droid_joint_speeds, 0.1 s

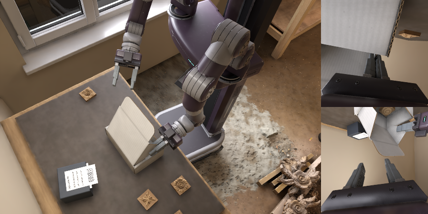R joints -20 -6 68 92 -44 -47 11, 451 77 292, 54 74 -39, -83 54 -12, 55. L joints 23 37 79 81 -12 -95 -2, 439 298 122, 96 18 -21, -19 98 -2, 6. Torso joints 788. Base. Camera 627 662 1115, -27 -45 -85, -90 44 4

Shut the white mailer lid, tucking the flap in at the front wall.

[-0.09, 0.74, -1.06, -0.34, -1.65, 0.66, 1.14, 0.42, 0.00, 0.00, 0.00, 0.00, 0.00, 0.00, 0.00, 0.94, 0.000, 0.000, 0.000, 0.00]
